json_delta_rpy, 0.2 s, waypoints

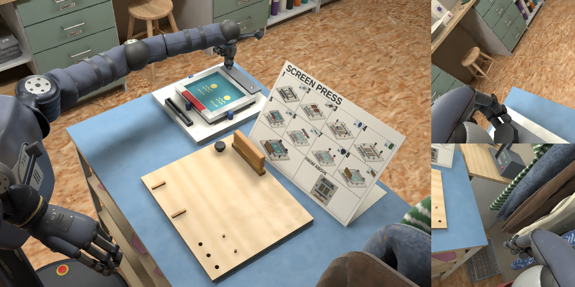R 362 -200 1199, 0 0 -100, 100 0 0, 96, tips 15 -12 123, 21 106 124, 4 106 125, -13 107 122, -28 104 102. L 506 760 946, 0 0 -100, 22 -98 0, 32, tips 15 -24 124, 24 -70 125, 6 -71 125, -10 -40 66, -21 -39 59. Base. Camera 659 -585 1933, -10 68 -72, 99 15 0

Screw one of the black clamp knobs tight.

{"right": {"position": {"x": -0.1, "y": -0.2, "z": 0.1}, "thumb": {"thumb_x": 0.0, "thumb_y": 0.1, "thumb_z": 0.0}}, "left": {"position": {"x": -0.6, "y": 1.0, "z": 0.6}, "rotation": {"roll": 0.1, "pitch": 0.0, "yaw": -21.6}, "grip": 0.16, "thumb": {"thumb_x": 0.0, "thumb_y": -9.4, "thumb_z": -2.0}, "index": {"index_x": -0.5, "index_y": 4.9, "index_z": -1.0}, "middle": {"middle_x": 0.1, "middle_y": 4.4, "middle_z": -1.5}, "ring": {"ring_x": 0.0, "ring_y": 0.0, "ring_z": -2.0}, "little": {"little_x": 0.1, "little_y": 0.0, "little_z": -1.5}}, "base": {"forward": 0.0, "left": 0.1, "turn_left": 0.0}}
